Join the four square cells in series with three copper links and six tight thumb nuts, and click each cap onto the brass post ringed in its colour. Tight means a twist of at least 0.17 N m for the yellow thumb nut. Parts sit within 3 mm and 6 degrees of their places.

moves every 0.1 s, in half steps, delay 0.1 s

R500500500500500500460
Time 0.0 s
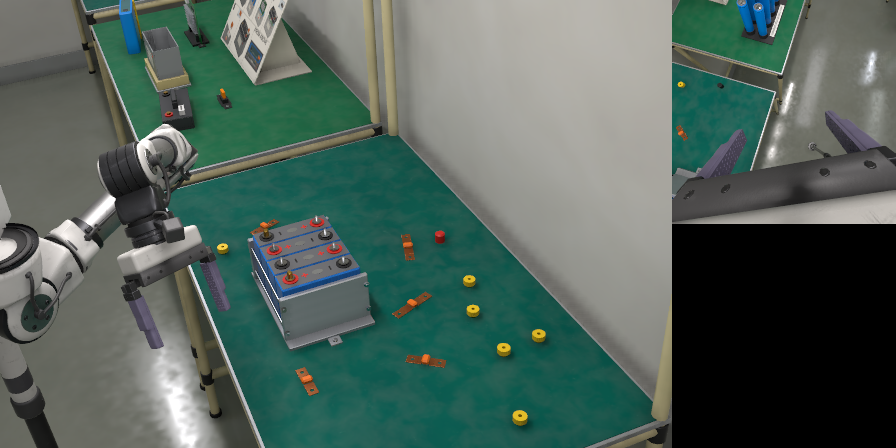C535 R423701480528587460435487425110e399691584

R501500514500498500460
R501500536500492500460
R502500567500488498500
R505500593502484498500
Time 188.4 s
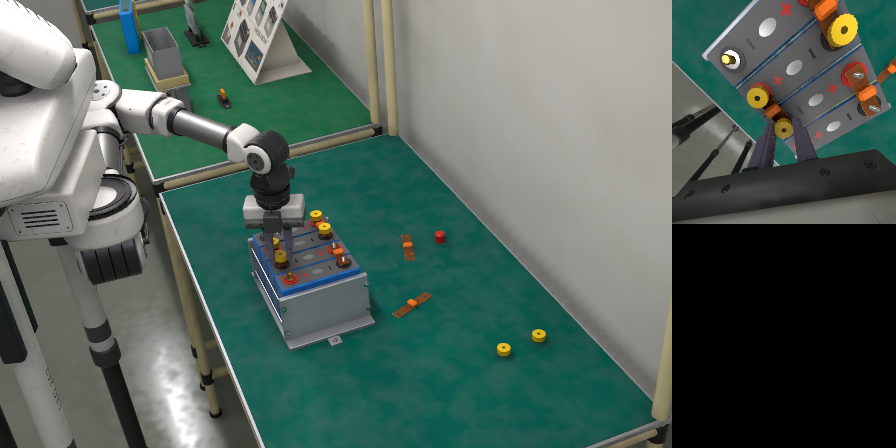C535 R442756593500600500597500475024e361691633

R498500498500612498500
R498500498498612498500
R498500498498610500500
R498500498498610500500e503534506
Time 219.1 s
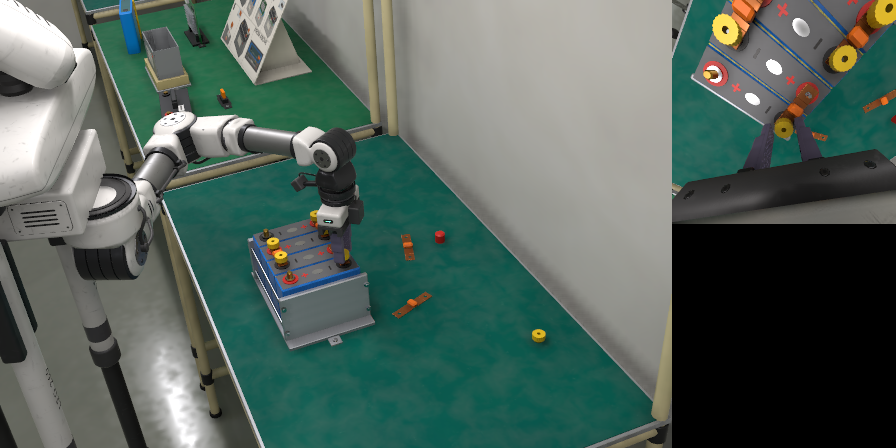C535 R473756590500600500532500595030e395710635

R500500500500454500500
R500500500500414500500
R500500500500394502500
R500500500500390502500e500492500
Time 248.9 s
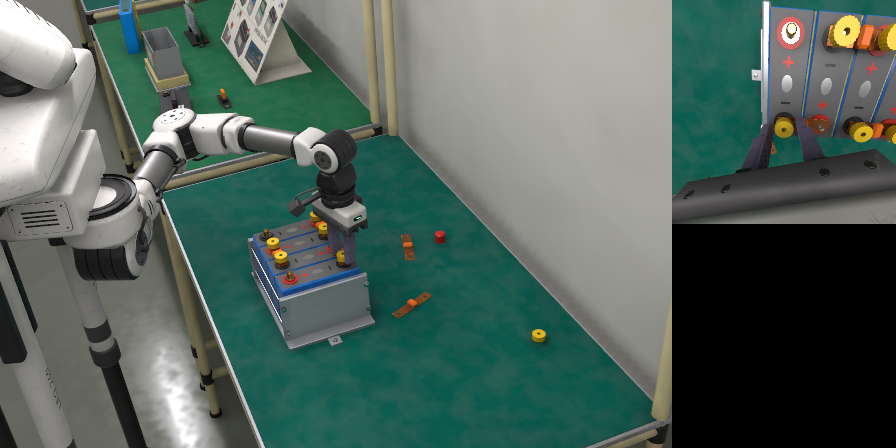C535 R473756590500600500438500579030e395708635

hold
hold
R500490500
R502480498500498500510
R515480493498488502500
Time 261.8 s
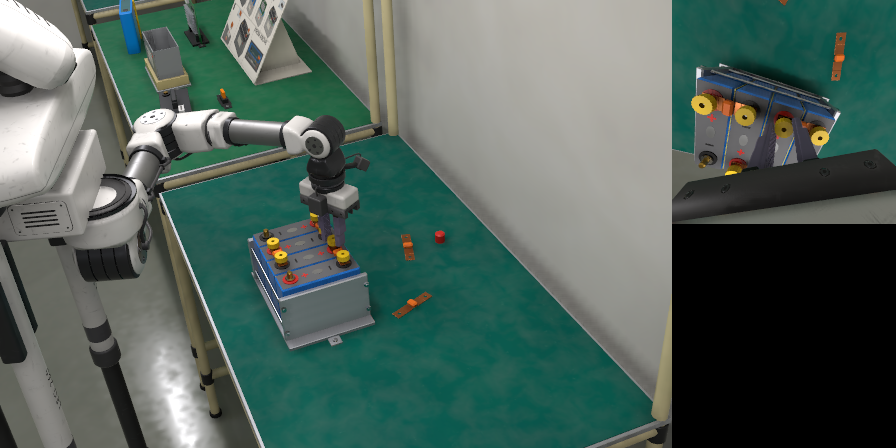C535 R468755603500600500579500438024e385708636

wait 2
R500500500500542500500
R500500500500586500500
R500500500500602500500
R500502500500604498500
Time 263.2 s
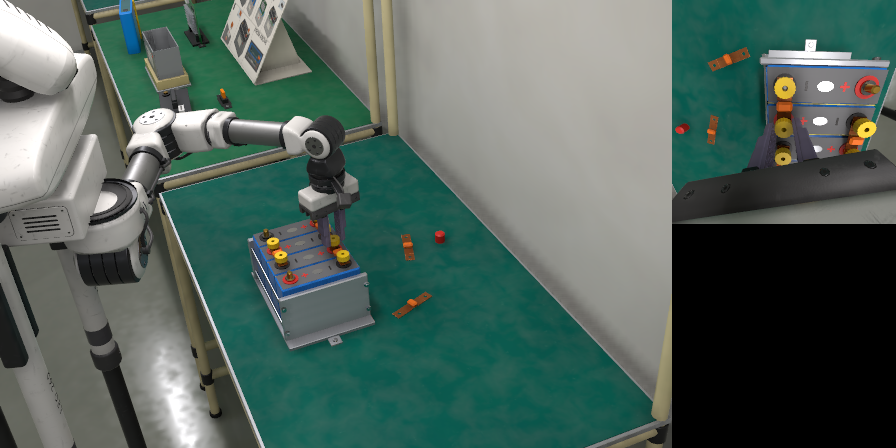C535 R468755603500600500413500450024e385708636

R500502500498604500500
R500502500498604500500
R500502500500604500500
R500502500500604498500
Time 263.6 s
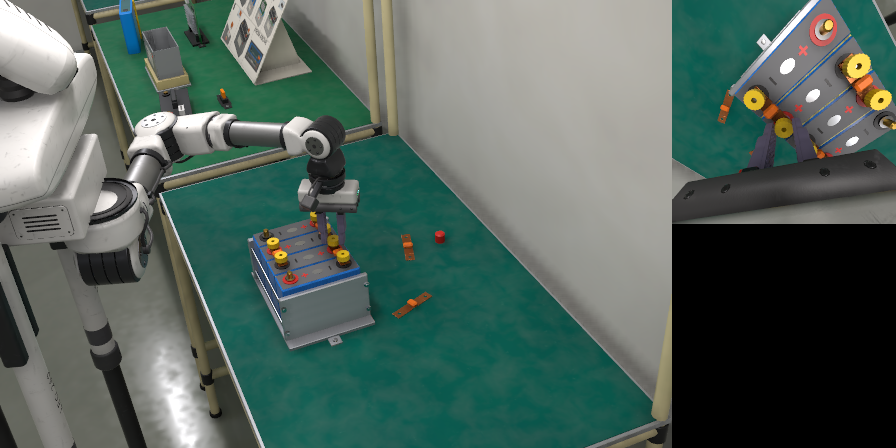C535 R468755603500600500403500525024e385710636

R500502500498604500500
R498502500500604500500
R498504500500604498500e494480501
R498504500498602500500
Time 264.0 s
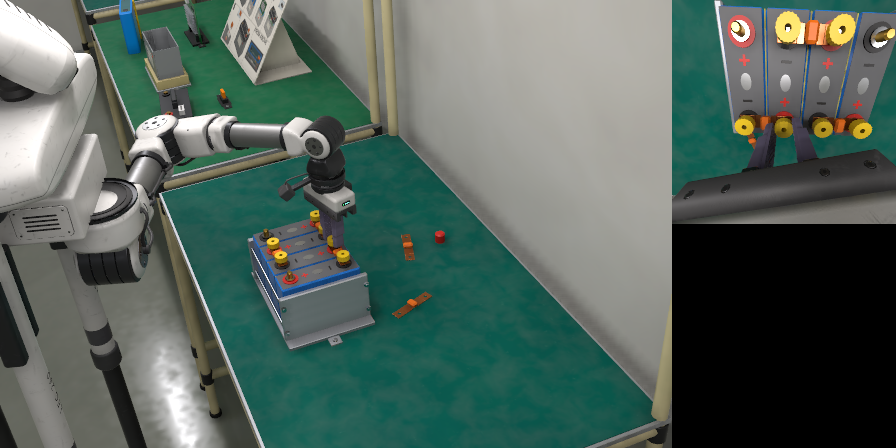C535 R468755603500600500449500586024e385712636

R498504500498602500500
R498504500498596500510
R498504500500562500506
hold
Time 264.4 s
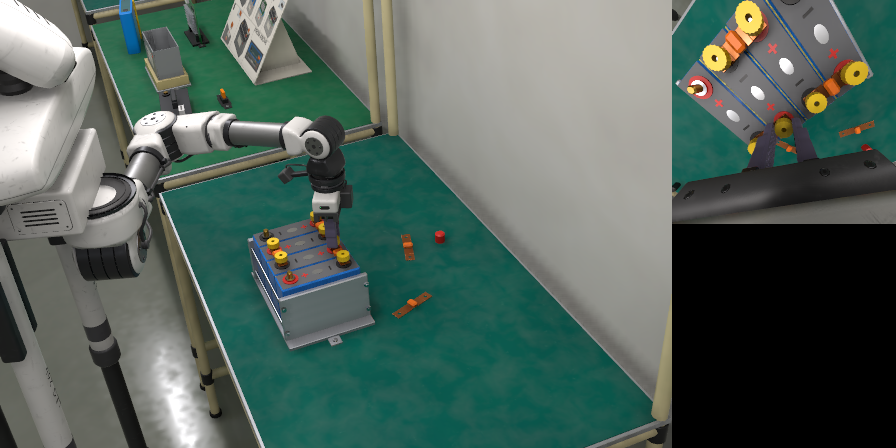C535 R468756603500600500517500599024e385709636

hold
R500500500498492500500
R500498500500454500500
R500498500500414500500
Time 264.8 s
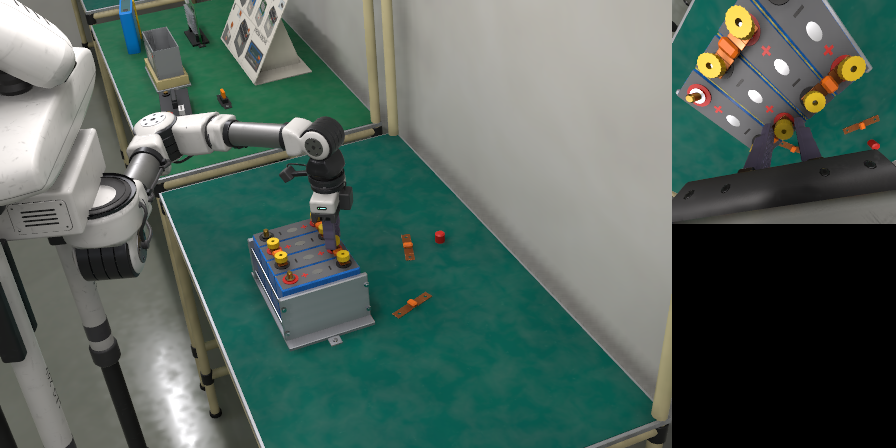C535 R468756603500600500507500600030e385709636

R500500500500394502500
R500500500500390502500
R500500500500390500500
R500500500500390500500
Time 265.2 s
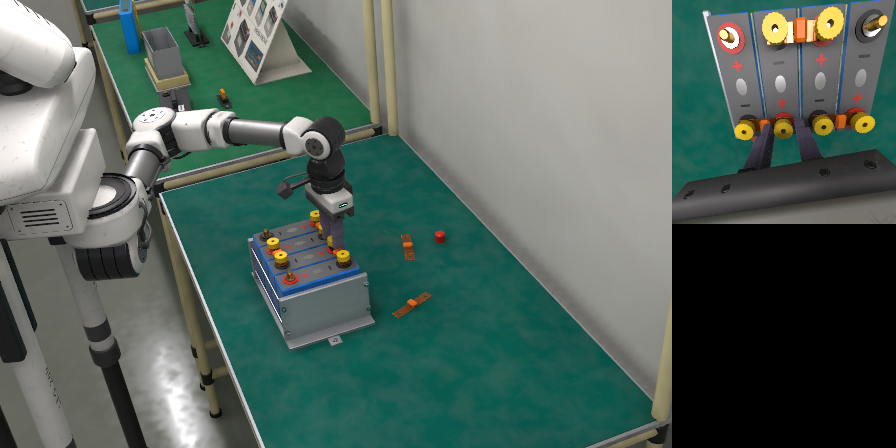C535 R468756603500600500441500581030e385707636

R500500500500390500500
R500500500500390500500
R500500500500390500500
R500500500500390502500
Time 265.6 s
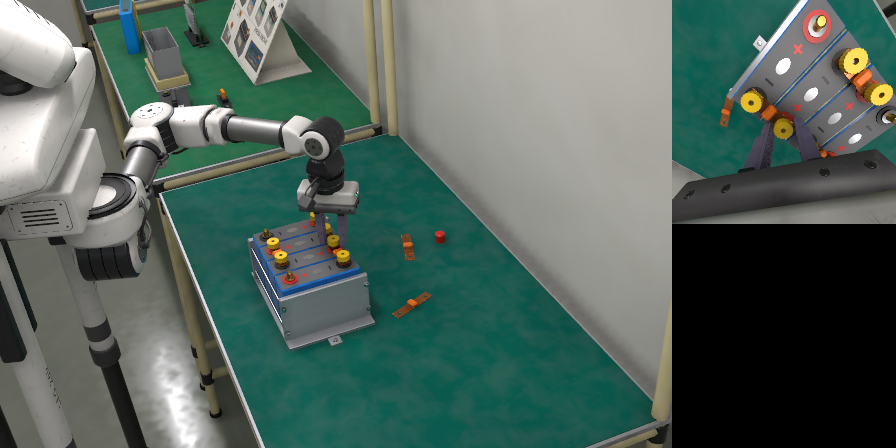C535 R468756603500600500401500512030e384705636

R500500500500390502500
R500500500500390500500
R500500500500390500500
R500500500500390500500
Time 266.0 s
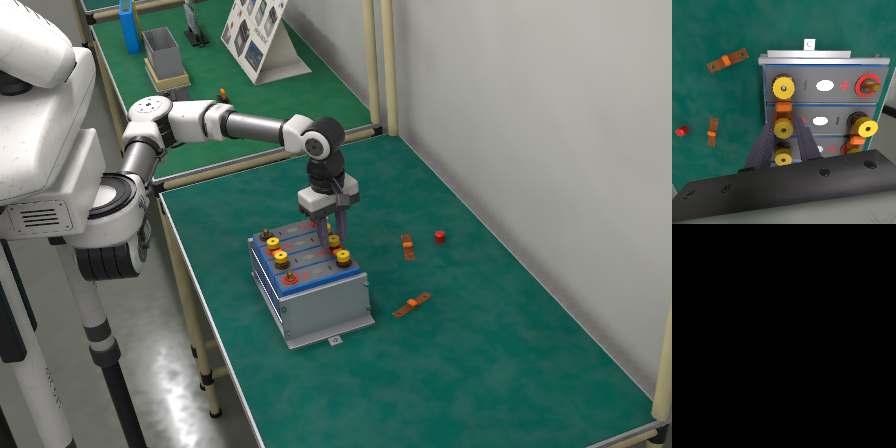C535 R468756603500600500424500435030e384701636

R500500500502390502500
R500500500500390502500
R500500500500390500500
R500500502500390500500e499484496
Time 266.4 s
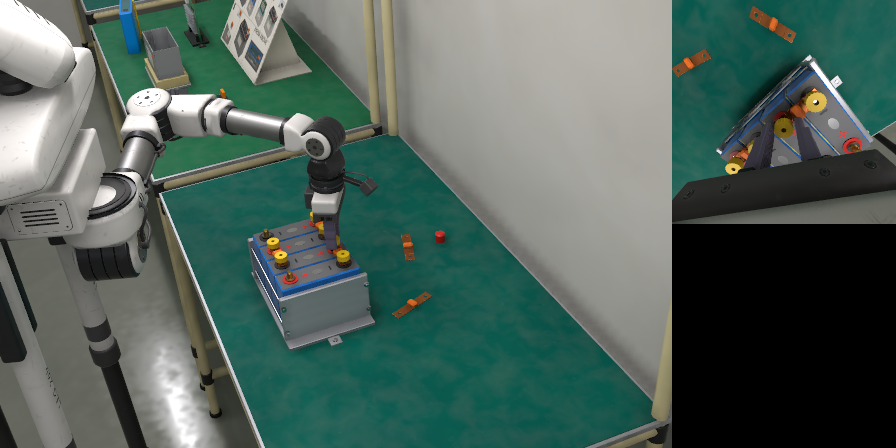C535 R468756603500600500506500400030e384696635

R500500500502390500500
R500500500502390500500
R498498500500390500500
R500500500500390500500e499482496
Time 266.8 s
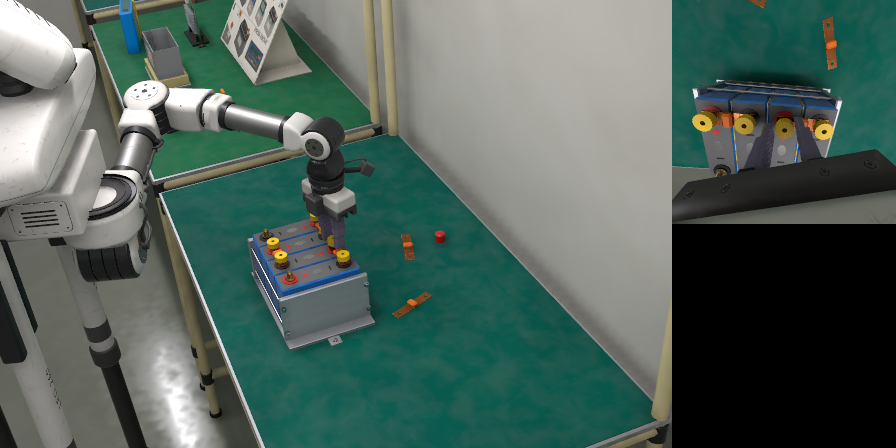C535 R468756603500600500577500437030e383691634

R500500500500392502500
R500500500500392502500
R500500500500390500500
R500500500500390500500
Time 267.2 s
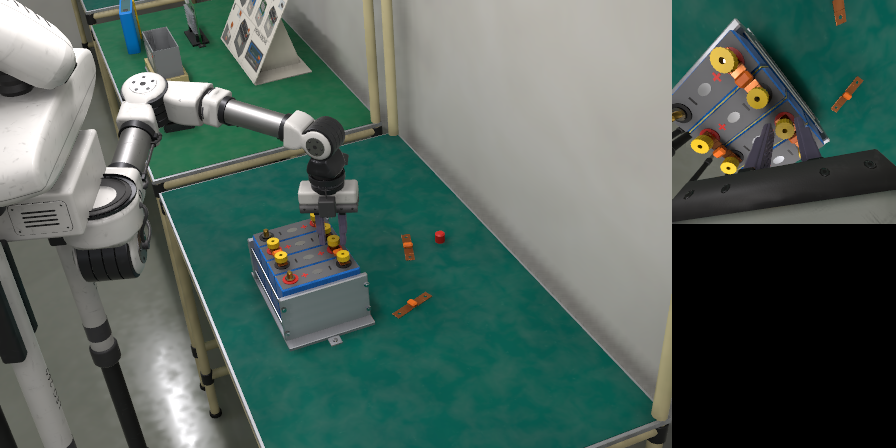C535 R468756603500600500599500513030e383686632

R500500500500390500500
R500500500500398502500e503476491
R500498500500436502500
R500500500500476500500
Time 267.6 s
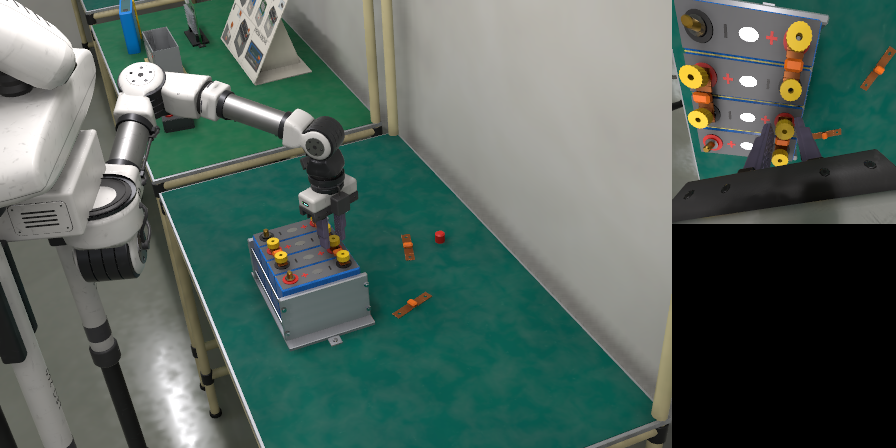C535 R468756603500600500569500573030e384681631

hold
R500500500500500500483
hold
hold
hold
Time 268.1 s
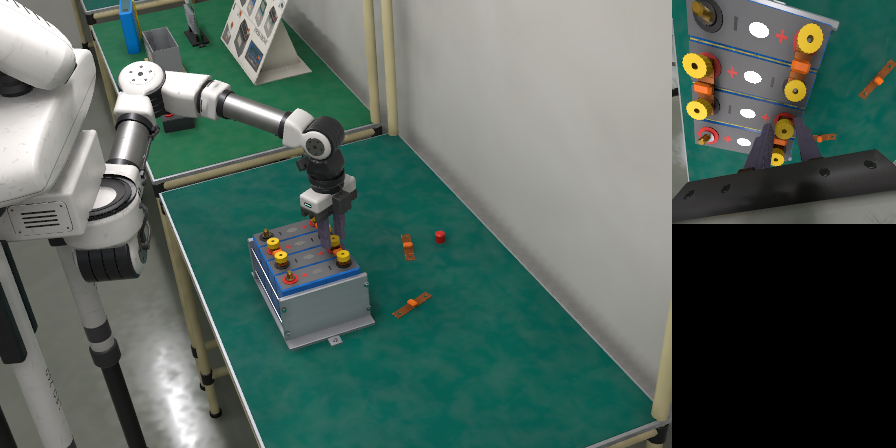C535 R468756602500600500567500574027e384681631

hold
hold
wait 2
R498500500500546500500
R498500500500592500500
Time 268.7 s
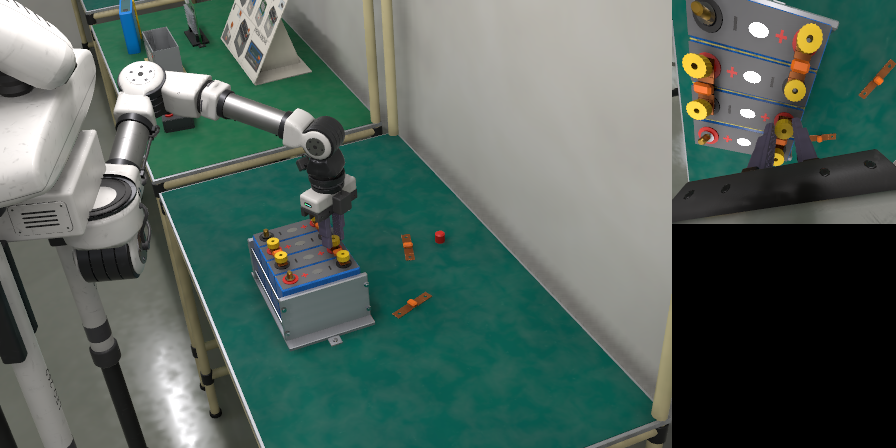C535 R468756603500600500570500572024e384681631

R498500500500608500500
R498500500500608498500
R498500500498610498500e496536511
R498500500500610500500
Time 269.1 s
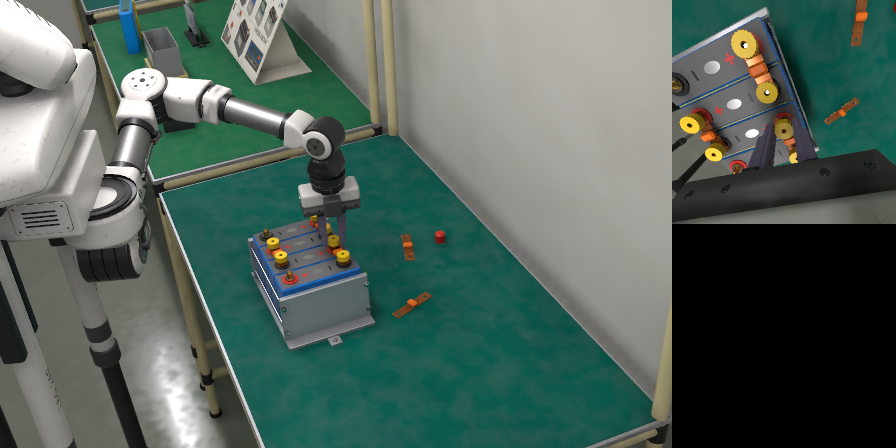C535 R468756603500600500599500511024e384686632

R498500498500610500500
R498500498498610500500
R498500500498610500500
R496500501498610500500
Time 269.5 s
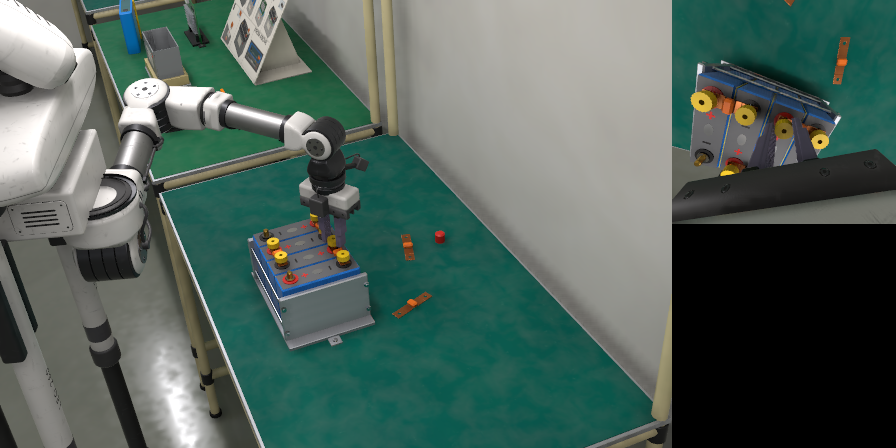C535 R468756603500600500569500427024e384693634

R496500501498610500500
R496500501498610500500
R496500501498610500500
R496500501498610500500
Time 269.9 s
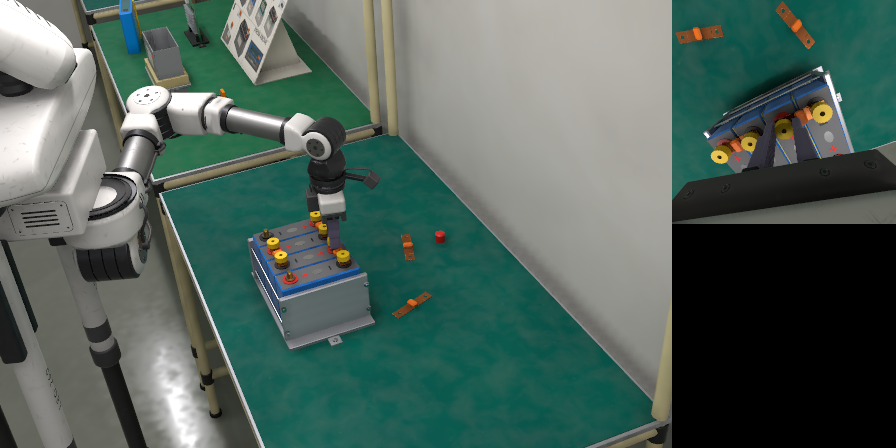C535 R468756602500600501505501400024e384696635

R496500501498610500500e497528505
R496500501498610500500
R496500503498610500500
R496498503500610500500
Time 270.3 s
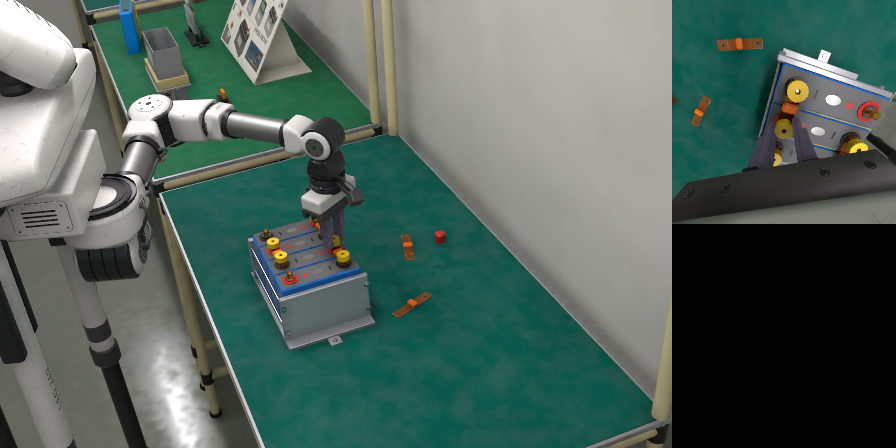C535 R468756602500600500430500428024e384701635

R496498503500610500500
R498498502500610500500
R498498502500608500500
R498498502500608500500
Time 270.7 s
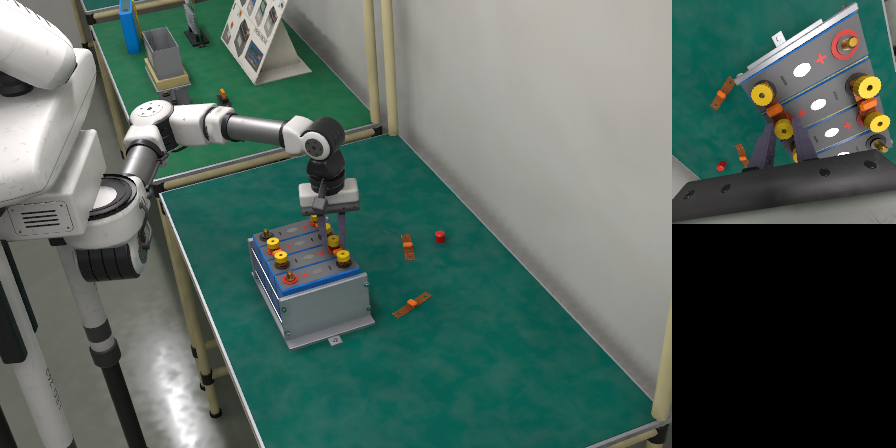C535 R468756602500600500400500502024e384704636

R498498502500610500500
R498498502500610498500
R500498502500610498500
R500498502500610500500
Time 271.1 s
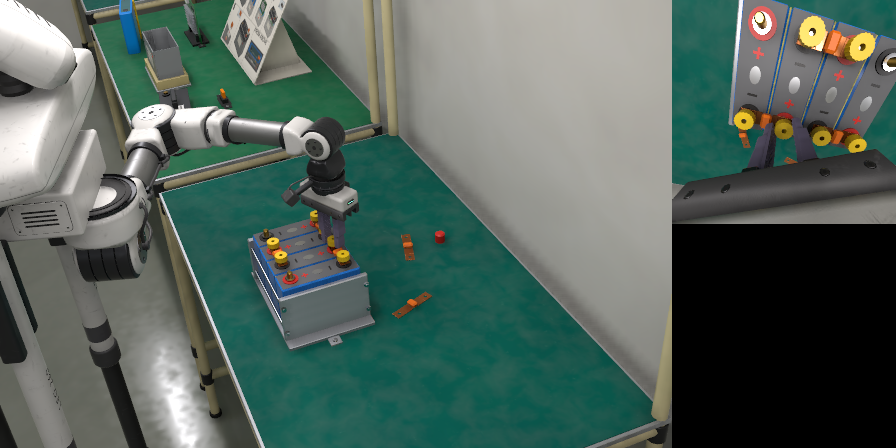C535 R468756602500600500432500574024e384706636

R500498502500610500500
R500498502498602498510e502516500
R500498500498564500506
R500498500500522500500
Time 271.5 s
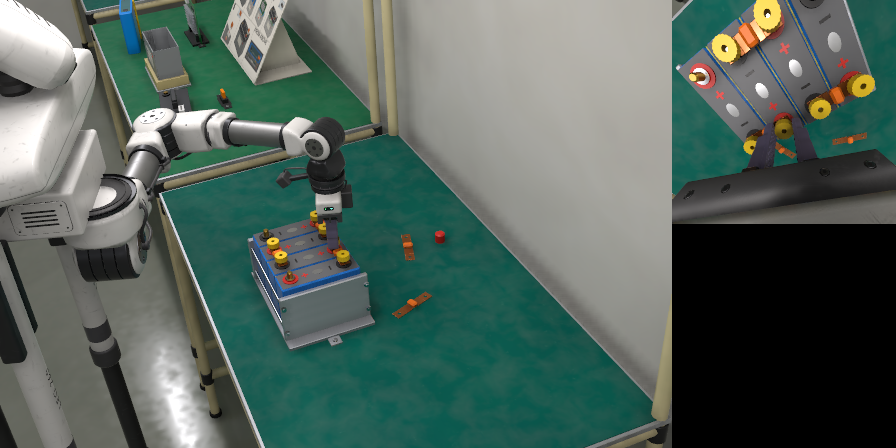C535 R468756603500600500512500599024e385709636

hold
hold
hold
R500500500500492500500
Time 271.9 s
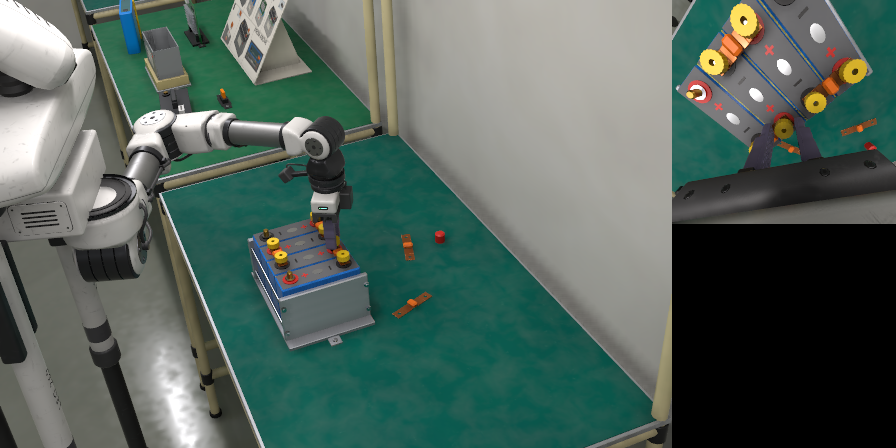C535 R468756603500600500515500599030e385709636

R500500500500454500500
R500500500500414500500
R500500500500394500500
R500500500500390500500
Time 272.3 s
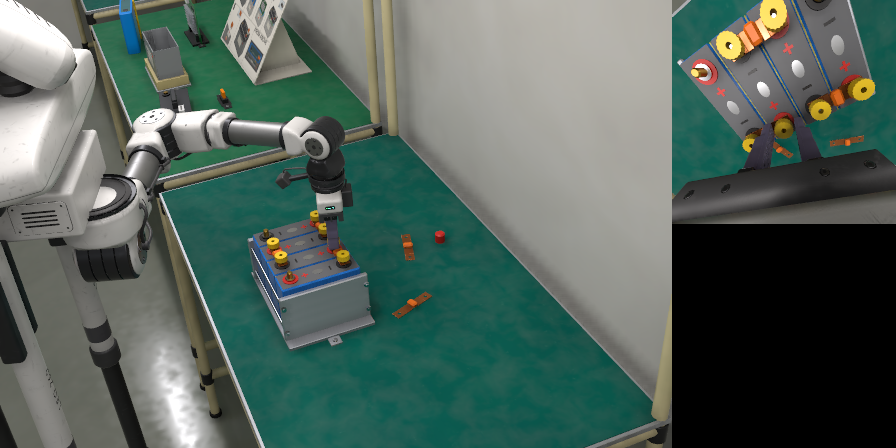C535 R468756603500600500482500598030e384708636

R500500500500390502500e500492500
R500500500500390502500
R500502500500390500500
R500500500500390500500
